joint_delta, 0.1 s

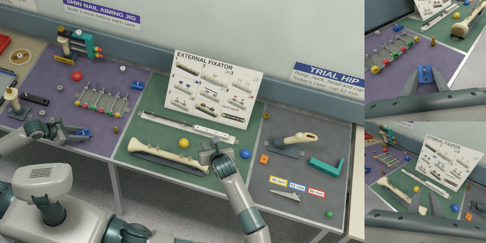R joints 36 76 -21 129 -104 61 19, 582 -354 233, 67 36 -64, 47 -88 0, 26. L joints 18 51 -27 126 -125 61 4, 571 218 18, 54 -50 -68, -68 -73 0, 43. Torso joints 649. Base. Camera -264 -429 1635, 54 12 -83, 30 -95 6

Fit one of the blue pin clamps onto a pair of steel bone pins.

L502500499503495504502490 B500500500
